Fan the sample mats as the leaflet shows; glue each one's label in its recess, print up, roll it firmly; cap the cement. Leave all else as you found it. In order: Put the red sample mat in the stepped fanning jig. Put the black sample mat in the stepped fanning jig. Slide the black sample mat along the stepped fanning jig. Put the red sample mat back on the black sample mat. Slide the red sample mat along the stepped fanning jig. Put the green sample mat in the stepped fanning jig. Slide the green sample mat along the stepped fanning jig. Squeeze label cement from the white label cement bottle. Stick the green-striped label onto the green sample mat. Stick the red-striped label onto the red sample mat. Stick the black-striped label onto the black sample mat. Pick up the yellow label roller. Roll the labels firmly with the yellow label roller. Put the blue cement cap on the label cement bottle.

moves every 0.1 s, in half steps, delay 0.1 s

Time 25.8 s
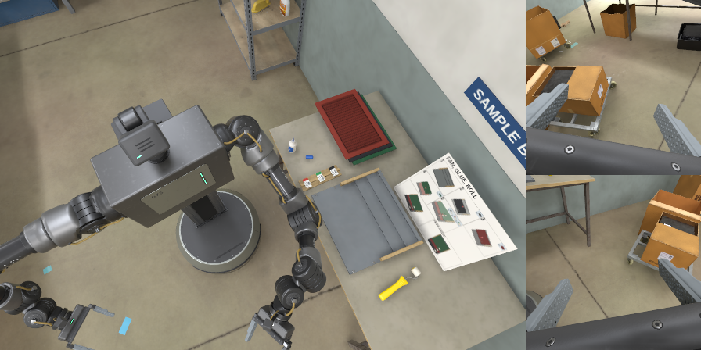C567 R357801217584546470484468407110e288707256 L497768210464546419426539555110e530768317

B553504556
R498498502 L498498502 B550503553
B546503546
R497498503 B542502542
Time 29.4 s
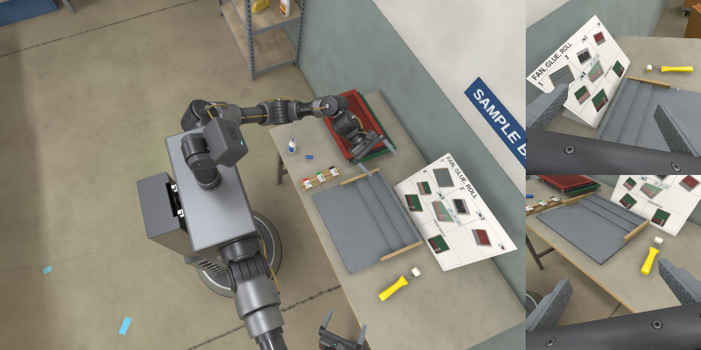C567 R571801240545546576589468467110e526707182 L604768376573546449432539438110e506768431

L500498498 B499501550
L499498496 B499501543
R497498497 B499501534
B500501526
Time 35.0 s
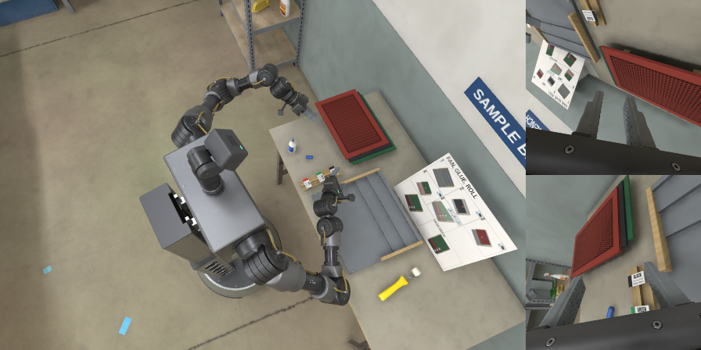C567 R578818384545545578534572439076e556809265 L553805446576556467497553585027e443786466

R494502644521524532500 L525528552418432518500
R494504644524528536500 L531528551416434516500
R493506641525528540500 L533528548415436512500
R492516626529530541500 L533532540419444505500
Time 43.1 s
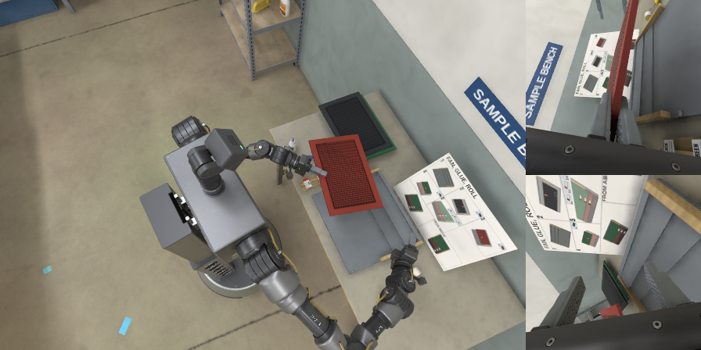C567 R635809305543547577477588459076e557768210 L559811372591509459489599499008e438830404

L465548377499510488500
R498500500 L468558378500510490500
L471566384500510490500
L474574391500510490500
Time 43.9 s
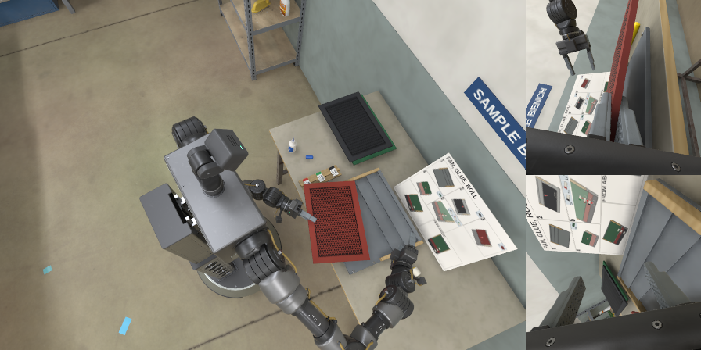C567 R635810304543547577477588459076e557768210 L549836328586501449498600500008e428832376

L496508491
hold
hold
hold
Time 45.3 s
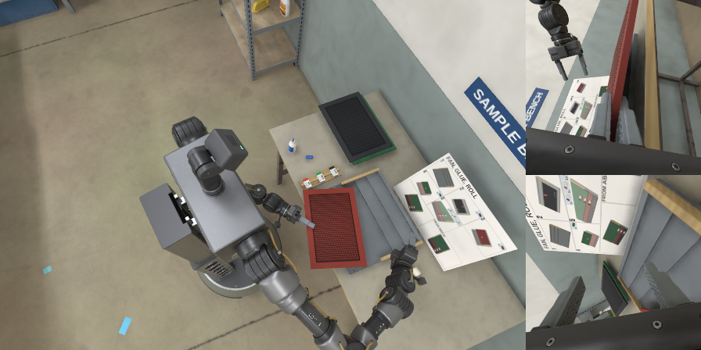C567 R635810305543547577477588459076e557768210 L548843325585499447500600499008e429831375

L500524500
L500518500500500498519
L498510500
hold
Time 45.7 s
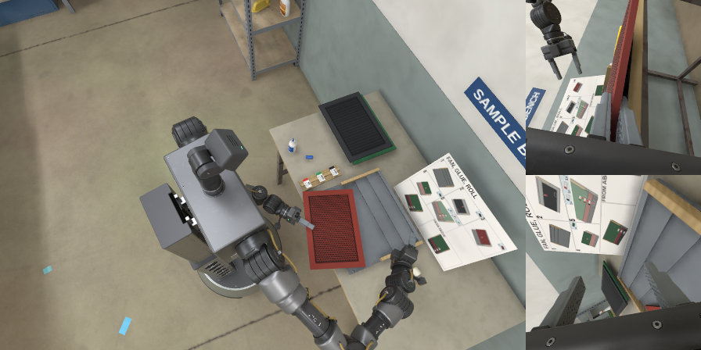C567 R635810304543547577477588459076e557768210 L549848325585499448501600500016e430831375

hold
hold
hold
hold
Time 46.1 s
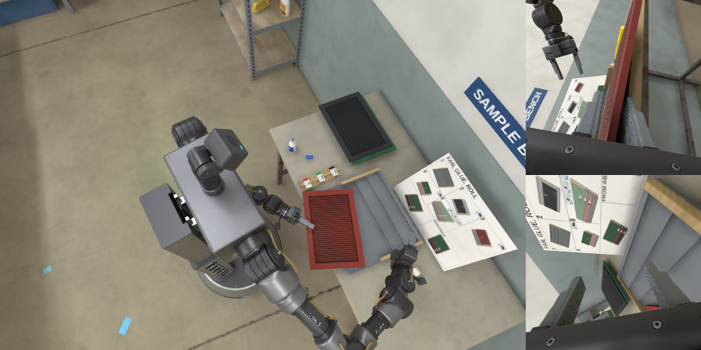C567 R635810305543547577477588459076e557768210 L548848325585498447502600499027e430831376

hold
hold
hold
L500502500
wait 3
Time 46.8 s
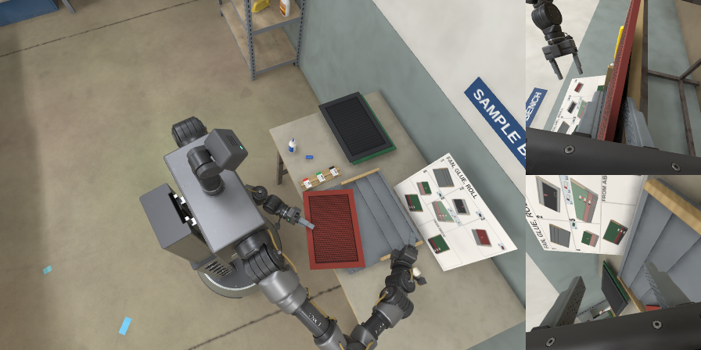C567 R635810305543547577477588459076e557768210 L548849325585498447502600499027e430831376

L480500512
L460500525
L439502538
L433494541
L439464538
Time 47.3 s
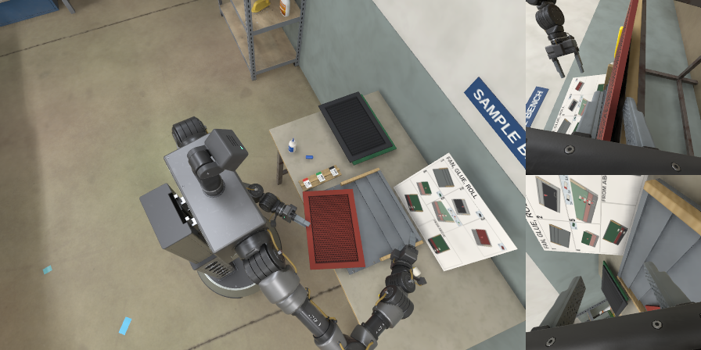C567 R635810305543547577477588459076e557768210 L540849330585498447502600500027e420832380

L451428531
L463402537e447494528
L467394556500498502500e453494539
L473394586499494504500e463494557
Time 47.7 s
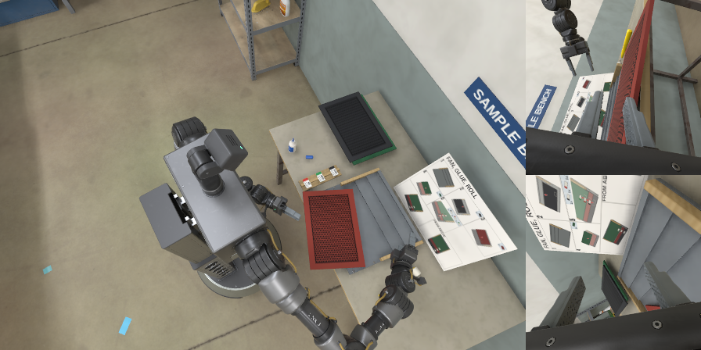C567 R635810304543547577477588459076e557768210 L531835337585499448501600500027e409830385

L479396611499492504500e473492575
L489404627499492504500
L498412633499492506500
L510422641497490507500
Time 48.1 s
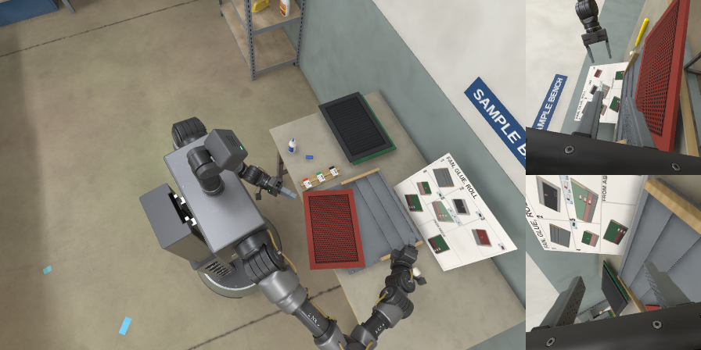C567 R635809305543547577477588459076e557768210 L527818355587502451498600500027e406829397

R499500504 L519430647497490507500
R490502521 L528444647499490506500
R477506544 L536456650499490506500
R460512578502500500500 L547470652498490509500
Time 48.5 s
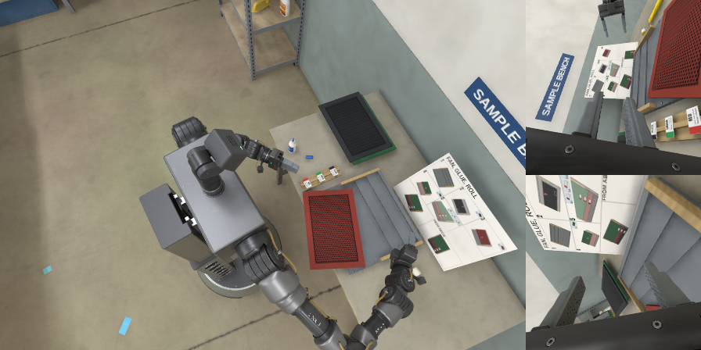C567 R634810307543547577477588459076e558770212 L531803386590506457492600499027e412821428

R447512606503502497500 L556482654498490509500
R441512623505502497500 L563498650498488509500
R438510630507504496500 L569512649498488509500
R438512632507502496500 L575528639498488509500
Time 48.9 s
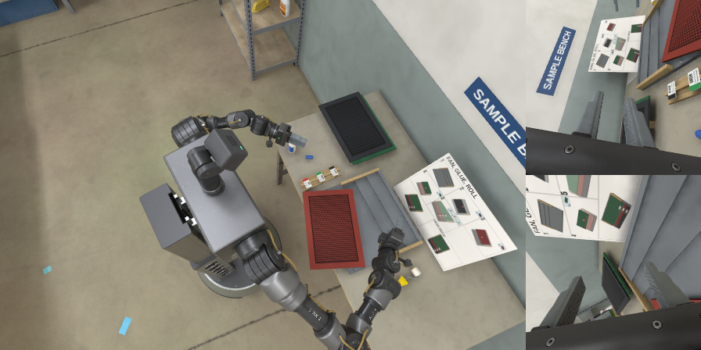C567 R625812324544545577478589461076e559778218 L540800412592510463488599497027e417814442

R439512634507502496500 L580544634500488508500
R441512633505502497500 L583564621500488508500
R439514636505502497500 L585580611498488509500
R441516633505502497500 L583592593498488509500
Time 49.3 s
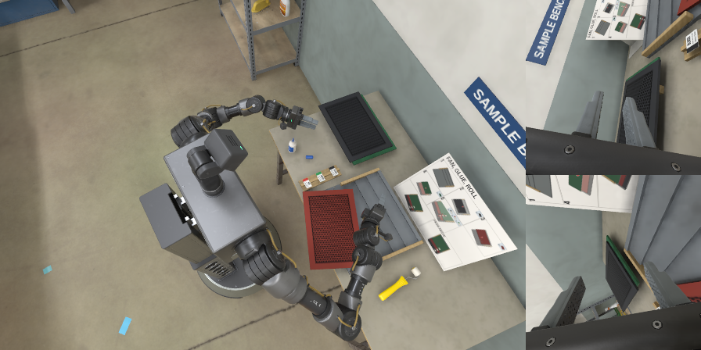C567 R613814350547541579479591465076e560794235 L556808438594515470483598494027e430809448

R442518631505504497500 L575594574498488509500
R442520631505504497500 L558580549
R442522631505502497500 L537558529499494504500
R445524633507502496500 L519530514501496504500
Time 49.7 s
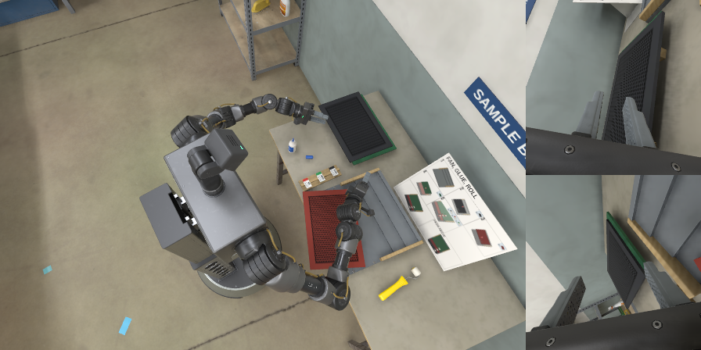C567 R601818379549537579480593469076e554811264 L571826455595519476479597491027e448807448

R445528633507502494500e459536623 L507512505
R445534633507504494500
R448540628505504495500
R452550621
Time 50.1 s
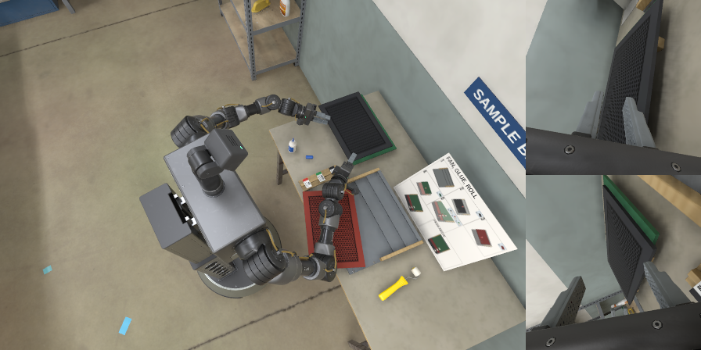C567 R591823402551532580483595473076e548815282 L573828456595520477477597491027e449807447

R460552609503502497500
R471548584
R481536555
R491520526
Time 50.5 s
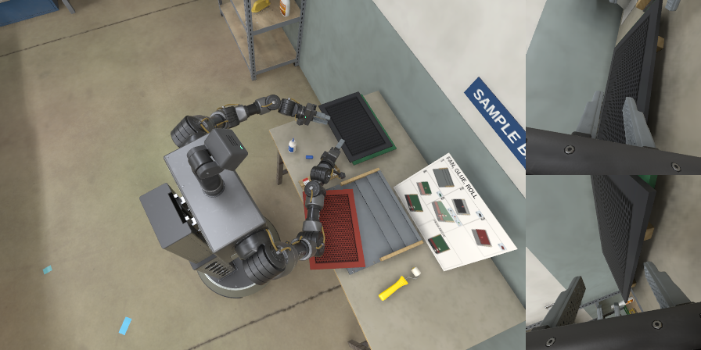C567 R583833425552529580484596475076e538816306 L572828456595520477477597491027e449807447

hold
hold
hold
hold
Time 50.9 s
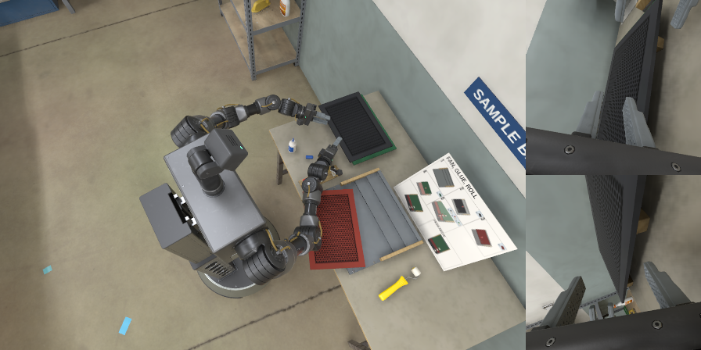C567 R582835427552529580484596476076e537816307 L572828456595520477477597491027e449807447

R513508503
R524516507
R531518510
R528514508
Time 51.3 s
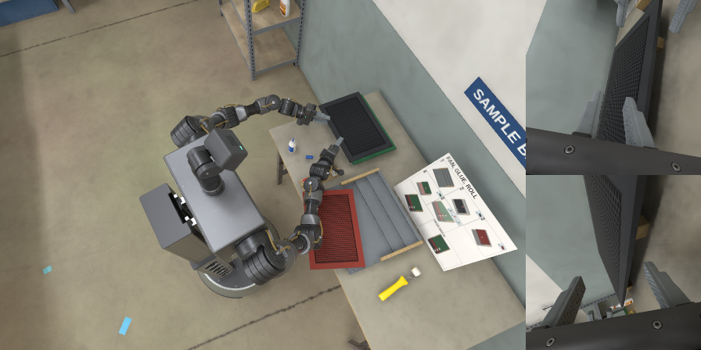C567 R585837428552529580484596476076e538815308 L572828456595520477477597491027e449807447

R526506509
R524502507
R520500508
R518500506
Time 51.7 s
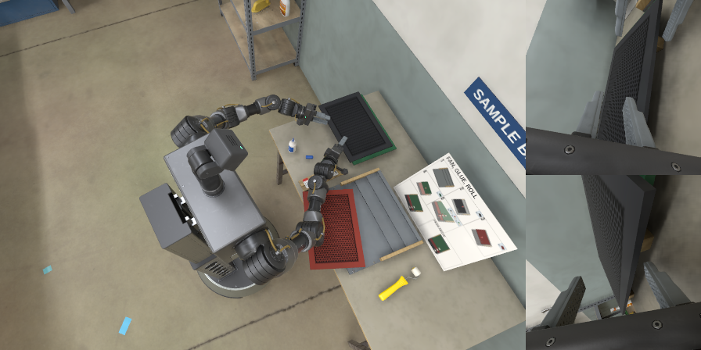C567 R590838429552529580484596476076e539812311 L572828456595520477477597491027e449807447

R511484506
R507470503
R504450501
R507436503
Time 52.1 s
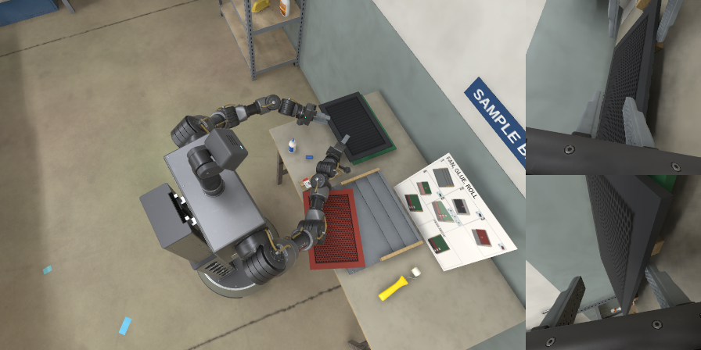C567 R592835430552530580483595475077e541811312 L573828456595520477477597491027e449807447

R509432502
R509442504
R507462505
hold
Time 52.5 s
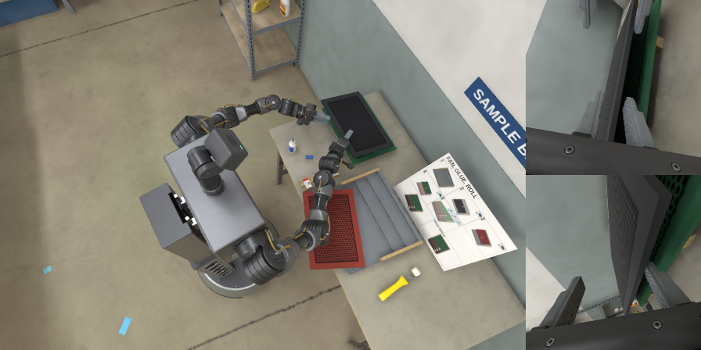C567 R593824431552530580483595475077e544809312 L573828456595520477477597491027e449807447

R500494502
hold
hold
L515506495502500498500
L530514489501498496500
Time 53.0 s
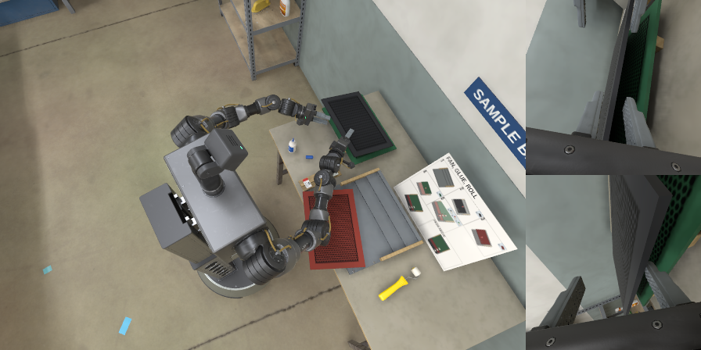C567 R594823431552530580483595475077e545809312 L573828456595520477477597491027e449807447

L544516486
L548514488
L551508489
L550510487
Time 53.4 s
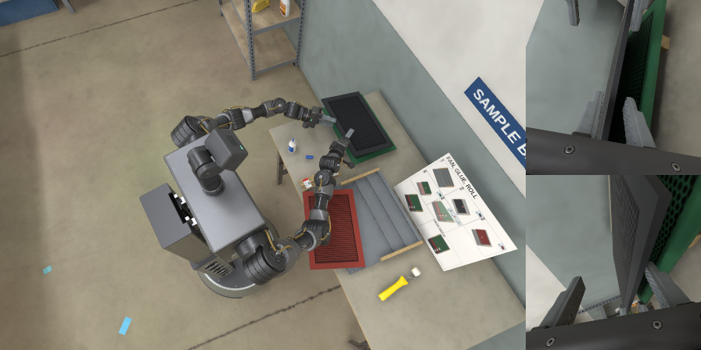C567 R594823431552530580483595475077e545809312 L581831454596518478479597491027e456807444

L547508488
L541508489
L525504495
hold
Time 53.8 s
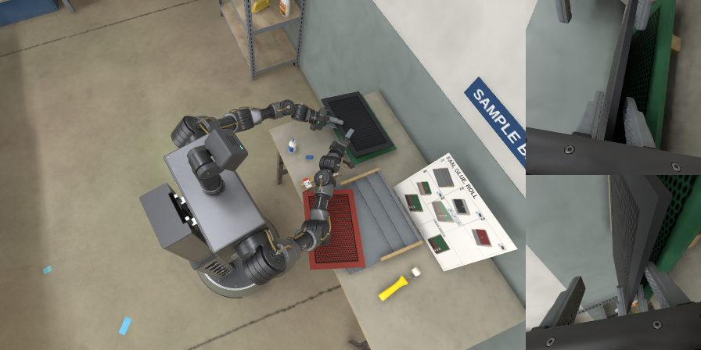C567 R594823431552530580483595475077e545809312 L590833451596518478479597491027e467804442

hold
L498500500500500500473
hold
hold
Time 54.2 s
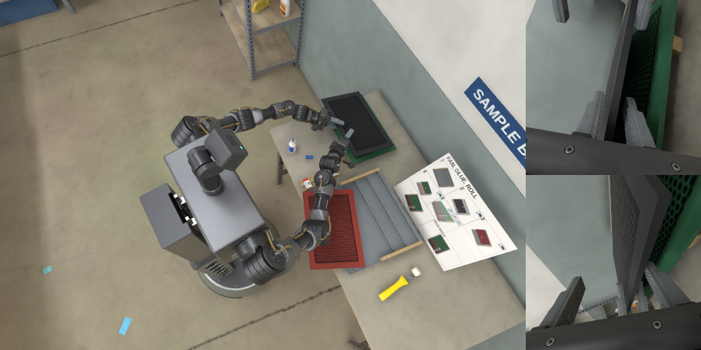C567 R594823431552530580483595475077e545809312 L590833451596518478479597491021e468803441

hold
hold
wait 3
R484502483
R471506461502498498500
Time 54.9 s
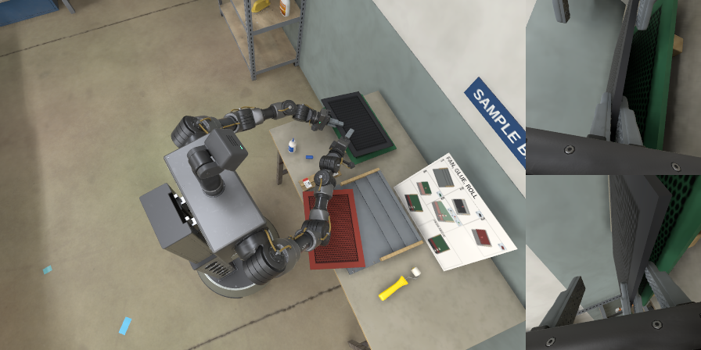C567 R593823430552529580483596476076e545809311 L590833451596518478479597491008e468803441

R468506425502492498500
R482498397503486497500
R504484374505478497500
R521472360507470496460 L500492498
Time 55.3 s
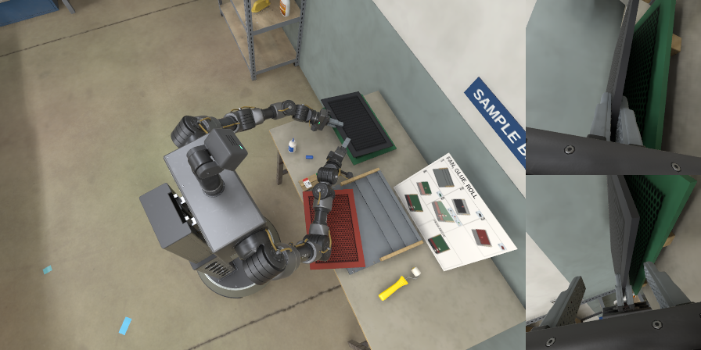C567 R589823413546527585487596477076e547815290 L590833451596518477480598492008e468803442

R534462354507466496460 L498476498
R539460350508464498460 L495456495500500500500
R540460354510464498460 L487432488501506496500
R542456354510462498469 L481410479502516489500
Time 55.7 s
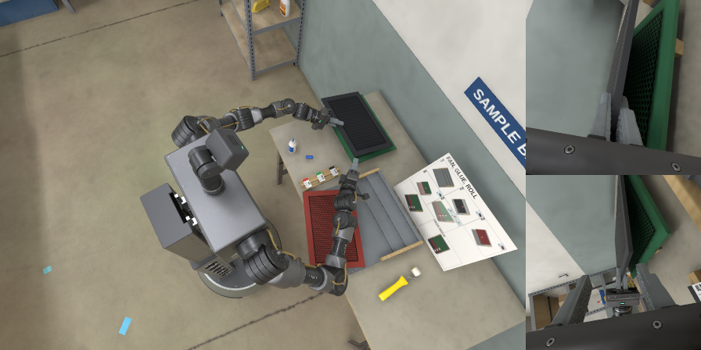C567 R595816389530522593493598479050e556809266 L590830451595522477476597491008e467803442

R542454354510460498500 L471392459503530485500e477476538
R546452353510458500500 L460390439504540483500e481468543
R547454355512452499500 L449396415504550479500e483472536
R542450364515446501500 L440412400502552479500e487478527
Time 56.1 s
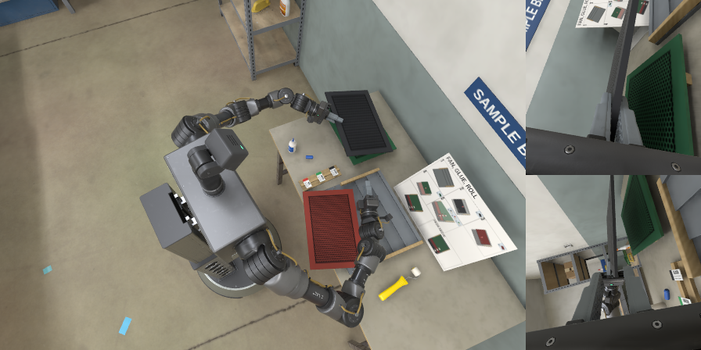C567 R604806358500514599500599486027e565790238 L582809440587516454481598498008e462797451

R526452402517436502500 L433430390500554480500
R507456449518432506500 L429446388498552480500
R492466493515444505500 L426464383495554478500
R486480519509462504500 L422476384493554479500
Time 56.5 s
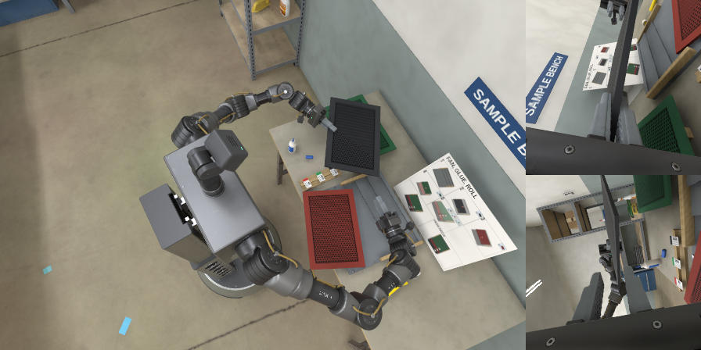C567 R607798345461502592501600498027e577775246 L569799418566508425491600503008e462794454

R486492519505480503500 L422484384492548483500
L427488389493536485500
R498498498500498500500 L441492408494520489500
L457494434
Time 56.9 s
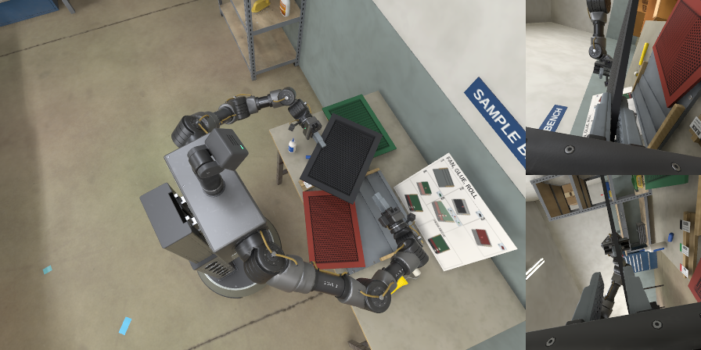C567 R605797348453500588499600500027e580772253 L555798398545503411498600502008e461797451

L476494466
hold
hold
hold
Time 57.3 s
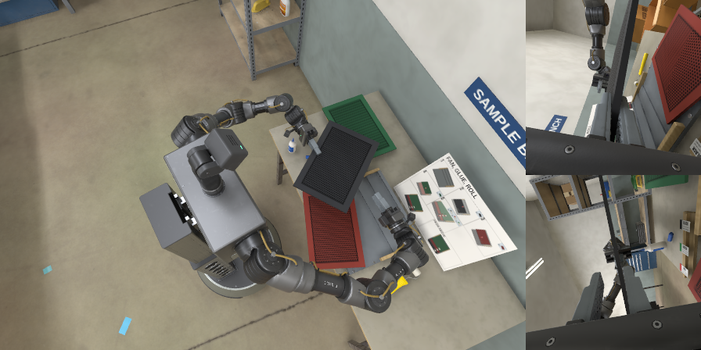C567 R605797348453500588500600500027e580771253 L552797394544502410498600501008e459800450

hold
L498494498494500493500
hold
R498498498
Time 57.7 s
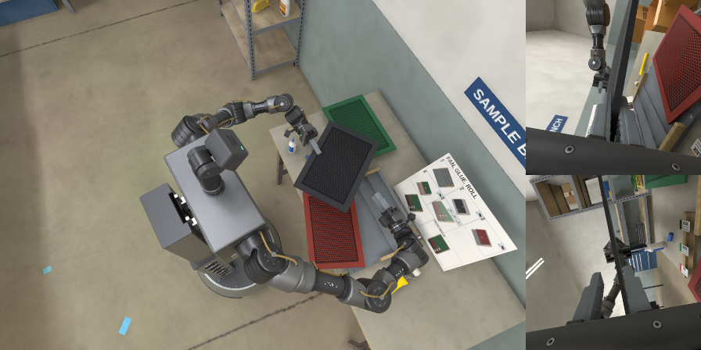C567 R605797348453500588500600500027e580771253 L552797393544500410499600500008e458801450

L500494500497500495500
R498498498
hold
hold
R488500519
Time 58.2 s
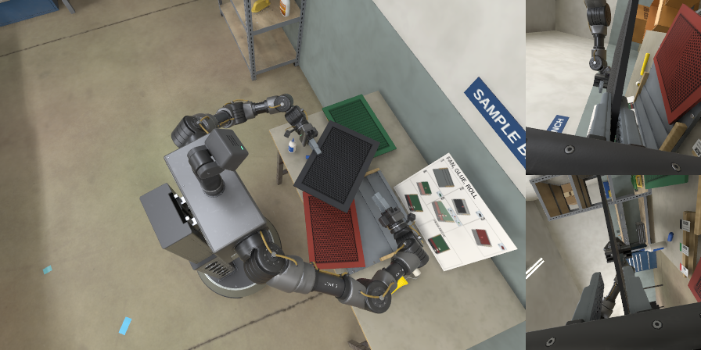C567 R605797348453500588500600500027e580772253 L552797394544500410500600500008e459801450

R475502538502500500500
R467502554
R468504558
R469500556500500502500
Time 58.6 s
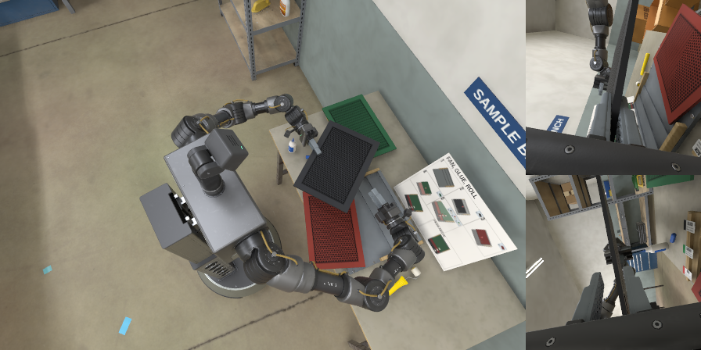C567 R601798356453499588500600501027e579776256 L552797394544500410500600500008e459801450

R470500549
R473498545 L498496498
R473498545
R475498544
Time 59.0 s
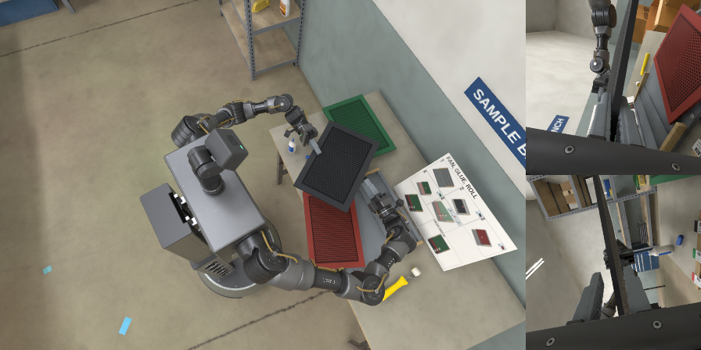C567 R596798364453499588499600501027e578779259 L552797394544500410500600500008e459801450

R475498544
R476498542
R479498537
R487498523
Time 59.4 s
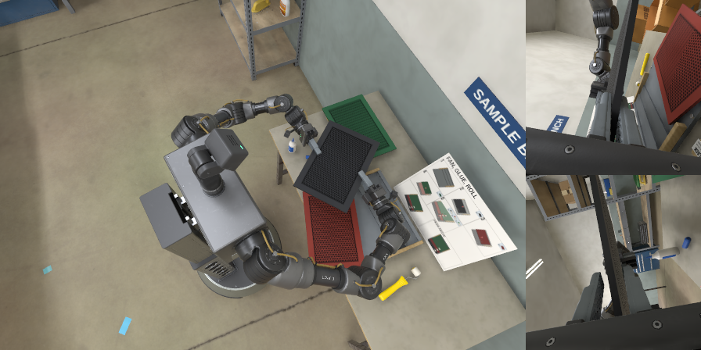C567 R591798373453499588499600501027e578782264 L552797394544500410500600500008e459801450

hold
hold
R498500498500500500473
hold
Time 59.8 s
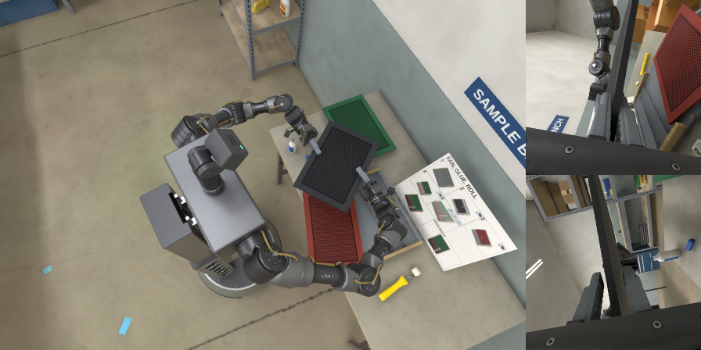C567 R590798376453499588499600501027e578783266 L552797394544500410500600500008e459801450

hold
hold
L498494498495500495500
hold
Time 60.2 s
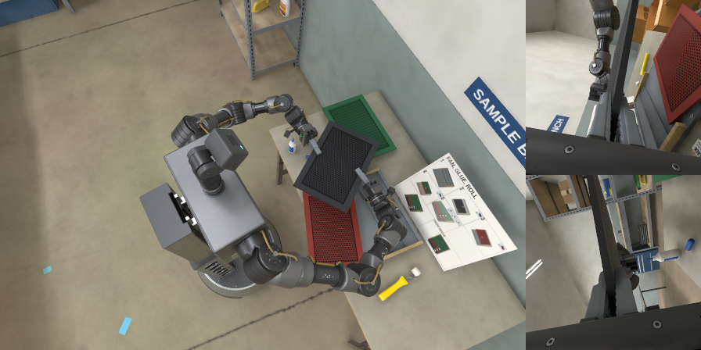C567 R590798376453499588499600500008e577783266 L552797393544500410500600500008e458801450

hold
hold
L500496500500500498532
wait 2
L498498498
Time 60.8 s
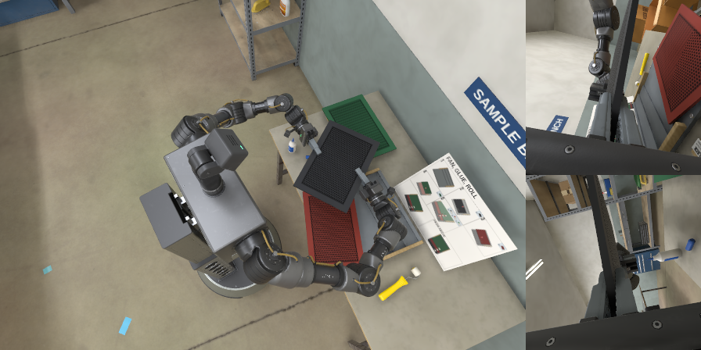C567 R590798376453498588499600501008e577783266 L552797394544501410499600501008e459800450

hold
hold
hold
hold
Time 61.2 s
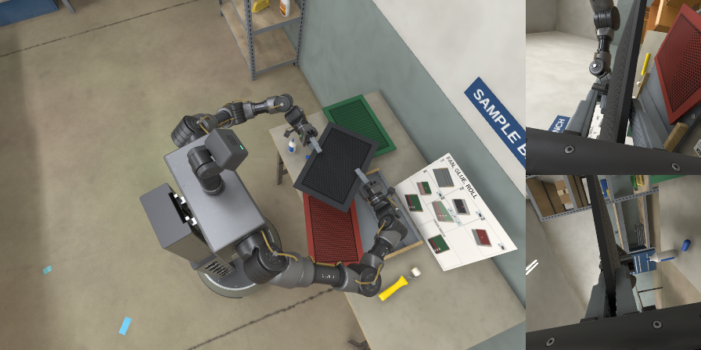C567 R590798376453501588501600499008e578782266 L552797393544500410500600500040e458801449

hold
hold
hold
L498500498
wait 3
L491498516
L482498532
L474498551
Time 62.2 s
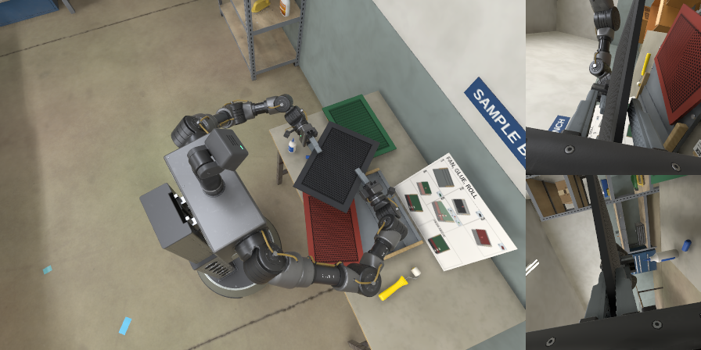C567 R590798376453501588501600500008e578782266 L551797395544500410500600500040e457800451

R500492498 L471500553
R501484485499504513500 L474500551
R506474470494512522500 L478500540
R509466449490522539500 L486498521
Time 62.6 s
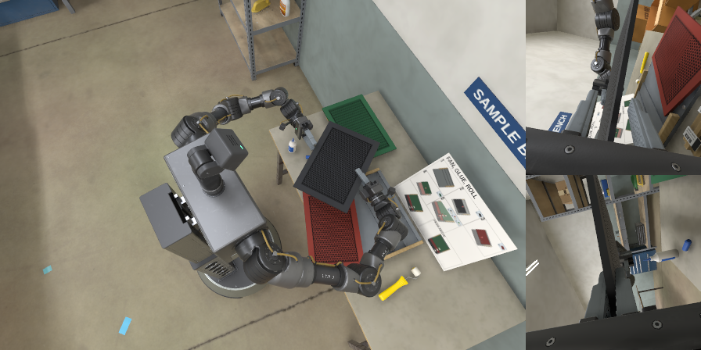C567 R590797376453501588499600499008e578782265 L547797404545500410500600500040e453798455

R512458434487528552500
R515454425485532565500
R514456423486536568500
R514462423491536572500
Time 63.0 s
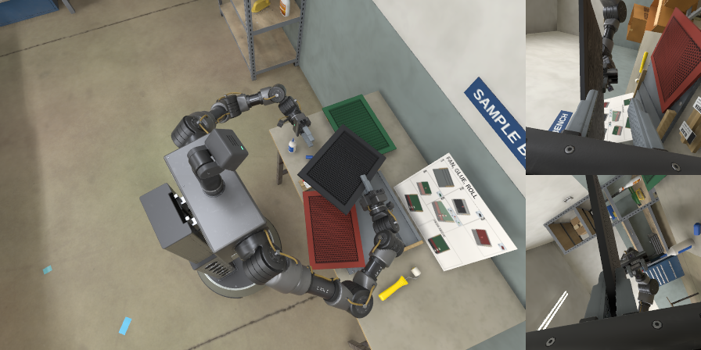C567 R593791364472501596468594490008e569789248 L545797407544500410500600500040e452797456

R513466419497538572500
R512468415503538573500
R512472412507538572500
R511476410512536573500
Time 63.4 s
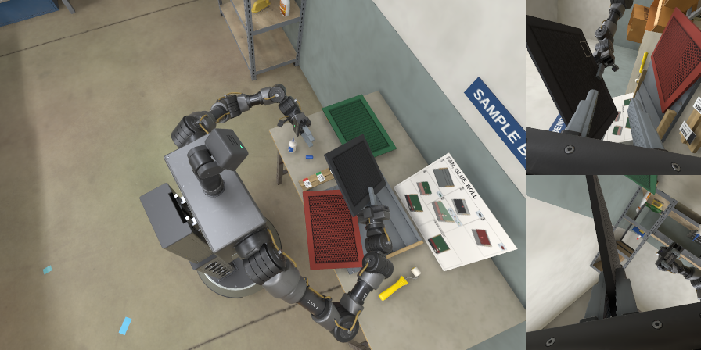C567 R596785347504500600422563502008e553794225 L546797407544500410500600500040e452797456

R513480409516538572500e428494421 L496500499
R511484408521538569500 L483502485500496500500
R511486408526538566500 L467506468500494500500
R510490404530538565500 L442514441500488500500e416554471
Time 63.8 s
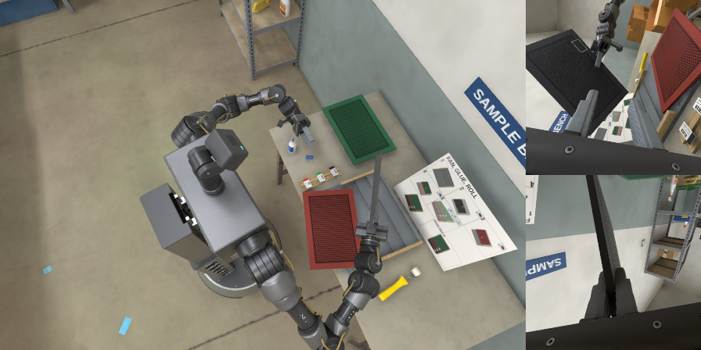C567 R599782331527501596407524527008e542792214 L545797406545500411501600500040e451798456

R510494404534538562500 L428520421500484500487
R510498404537538559500 L426530403500480500500
R510504406543540556500 L435538395500478500500
R510510406546540553500 L448550391500478500500
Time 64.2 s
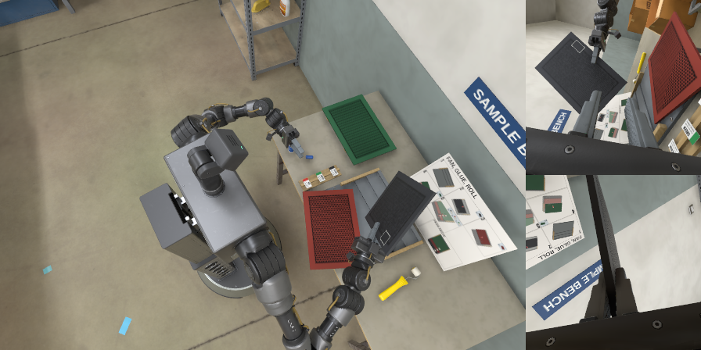C567 R601782312553500585418475551008e526792203 L533801392553501415500600501027e433809448

R509514408549540549500 L460558390500480500500
R509518408553540546500 L474566389500480498500
R507524410556540543500 L484572389500480498500
R508530412559540538500 L493578393500478500500
